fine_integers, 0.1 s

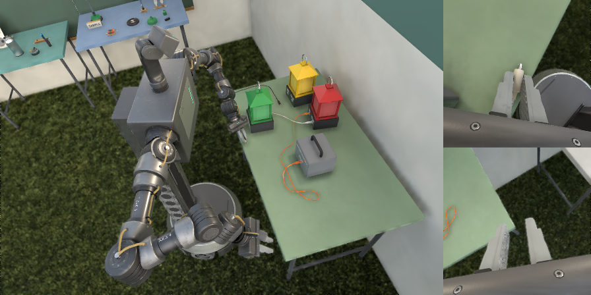R 456 -521 407, 62 2 -79, 0 -100 -2, 23. L 329 209 32, 36 -50 -79, -81 -59 0, 12. Base. Camera 448 -825 1374, -15 58 -80, 99 8 -13
45586,-52118,40687,-29474,86,-10195,2320,32930,20931,3236,24245,-12387,8376,1165,0,0,0

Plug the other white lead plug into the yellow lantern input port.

45582,-52148,40679,-29471,87,-10200,2320,32080,23625,6132,24946,-11558,8543,0,10,0,0
